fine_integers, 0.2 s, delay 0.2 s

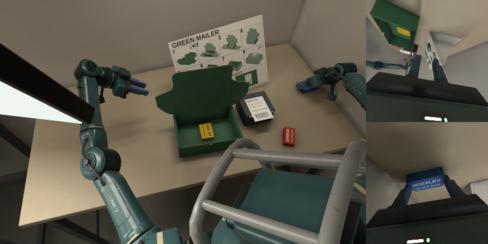R 622 -526 22, 53 5 -85, -9 100 1, 79. L 641 192 207, 5 -75 -66, 100 8 -2, 30. Base. Camera 1 158 857, 57 -9 -82, -24 -97 -7
62189,-52563,2198,-1104,25766,427,7888,64069,19196,20729,16375,17927,-7553,2966,0,0,0

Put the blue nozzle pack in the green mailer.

61740,-52039,10926,-1112,25771,426,7692,64069,19200,20728,16374,17926,-7552,2966,1,2,1
